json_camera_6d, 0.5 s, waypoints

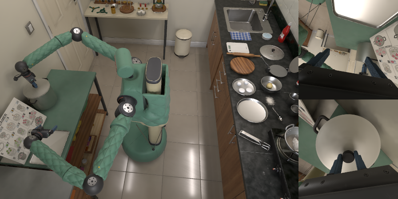R -956 -119 1709, 2 60 80, -76 -51 40, 35. L -746 201 1511, 5 -36 93, -100 -3 5, 110. Base. Camera 2274, -2 -60 -80
{"right": {"position": [-0.956, -0.119, 1.709], "rotation": [-0.654, 0.613, -0.444, -0.756, -0.514, 0.405], "gripper": 0.035}, "left": {"position": [-0.746, 0.201, 1.511], "rotation": [-0.009, 0.934, 0.356, -0.998, -0.027, 0.048], "gripper": 0.110}, "base": [0.000, 0.000, 0.000]}

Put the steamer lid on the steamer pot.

{"right": {"position": [-0.955, -0.116, 1.714], "rotation": [-0.647, 0.618, -0.447, -0.762, -0.510, 0.399], "gripper": 0.060}, "left": {"position": [-0.746, 0.201, 1.511], "rotation": [-0.009, 0.934, 0.356, -0.998, -0.027, 0.048], "gripper": 0.110}, "base": [0.000, 0.000, 0.000]}
